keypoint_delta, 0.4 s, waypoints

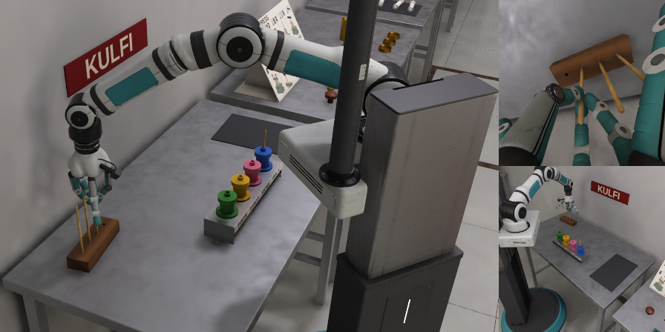R -358 970 1303, 0 100 0, -100 0 3, 2, tips 0 -9 146, 112 -36 130, 5 7 148, -6 7 146, -108 -35 134. Base. Camera 1123, 2 55 84, 100 -4 0

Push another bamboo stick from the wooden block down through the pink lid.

R520440510496500500504500500t500505497i490504509m496496496r503497498l505501504 B500500500
